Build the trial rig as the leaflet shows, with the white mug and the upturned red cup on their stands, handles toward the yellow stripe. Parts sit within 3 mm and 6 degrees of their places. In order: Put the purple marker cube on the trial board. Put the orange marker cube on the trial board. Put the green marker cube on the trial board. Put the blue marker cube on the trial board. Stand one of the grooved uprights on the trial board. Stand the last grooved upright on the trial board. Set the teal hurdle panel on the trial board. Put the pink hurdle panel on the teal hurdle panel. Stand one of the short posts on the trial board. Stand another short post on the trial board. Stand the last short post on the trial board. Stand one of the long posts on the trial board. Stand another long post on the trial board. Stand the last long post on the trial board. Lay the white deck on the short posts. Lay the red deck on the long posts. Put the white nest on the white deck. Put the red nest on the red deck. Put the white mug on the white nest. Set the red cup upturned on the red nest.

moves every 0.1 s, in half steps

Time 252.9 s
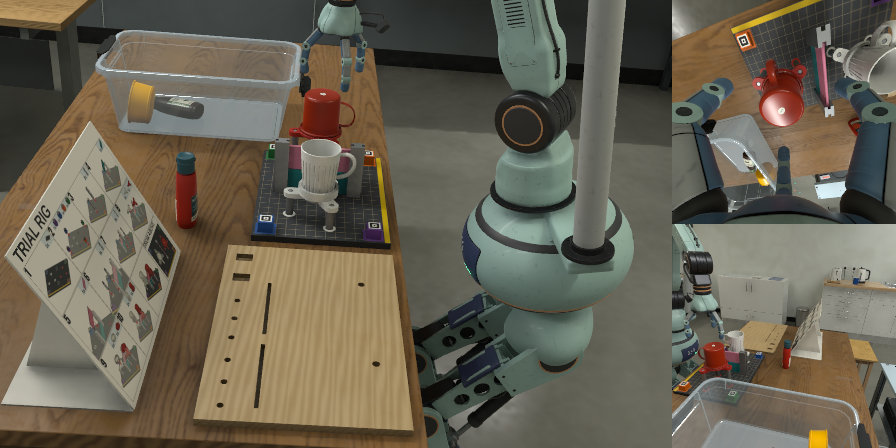C532 R514651649500600500429500430122t500431646i560535647m440534647e576554600

R570482478
R554490484
R537494490498500499500
R521496492
R512498496
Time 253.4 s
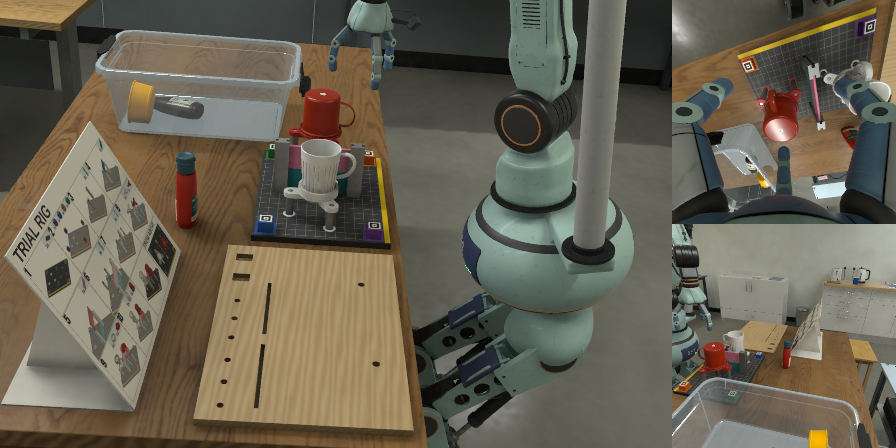C532 R527648645500600500429500430122t500431646i560535647m440534647e587551592

hold
hold
hold
hold
hold
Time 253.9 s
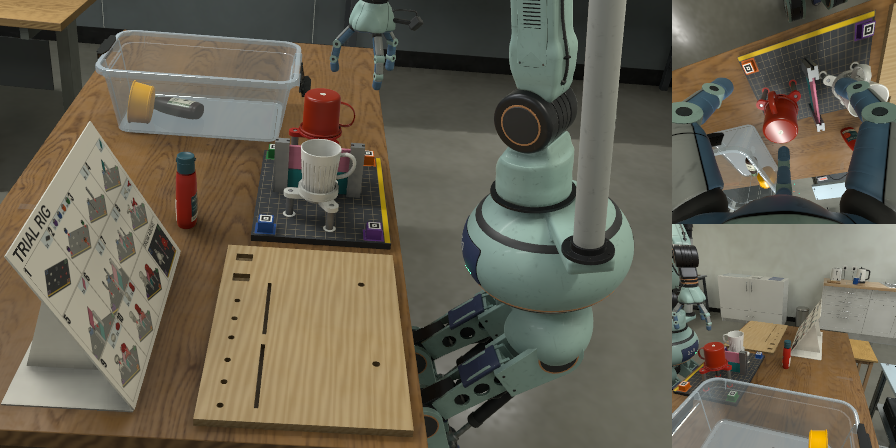C532 R528648644500600500429500430122t500431646i560535647m440534647e587551592

hold
hold
hold
hold
hold
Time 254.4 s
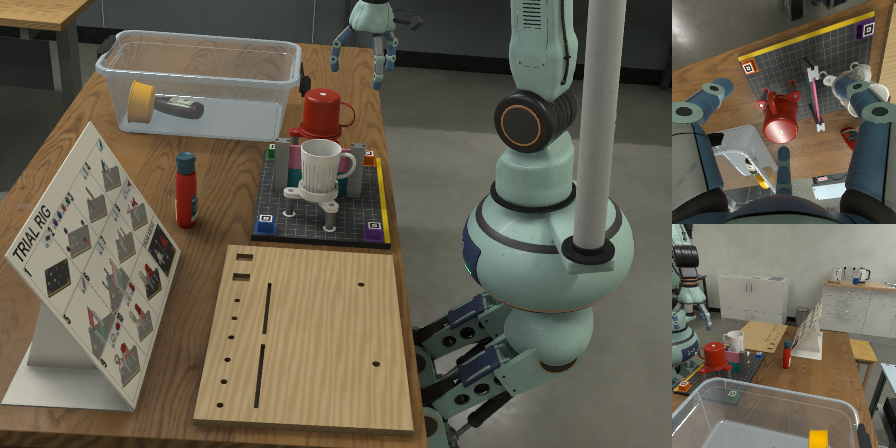C532 R528648644500600500429500430122t500431646i560535647m440534647e587551592

done
